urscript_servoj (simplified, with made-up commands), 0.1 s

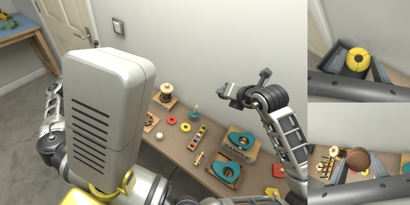R joints 109 66 -69 111 -85 79 -135, 471 -235 306, 65 34 -68, 19 -94 -29, 48. L joints 78 49 -65 44 -105 45 -3, 696 510 84, 76 8 -64, 10 -99 0, 54. Torso joints 363. Base. Camera -24 -142 736, 60 24 -77, 41 -91 3
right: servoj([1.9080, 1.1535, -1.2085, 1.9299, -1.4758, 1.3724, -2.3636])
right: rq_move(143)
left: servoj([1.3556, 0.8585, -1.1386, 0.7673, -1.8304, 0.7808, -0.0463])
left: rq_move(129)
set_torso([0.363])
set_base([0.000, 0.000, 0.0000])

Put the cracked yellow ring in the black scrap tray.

right: rq_move(184)
left: servoj([1.3760, 0.7930, -1.1174, 0.6002, -1.7920, 0.7648, -0.1548])
left: rq_move(143)
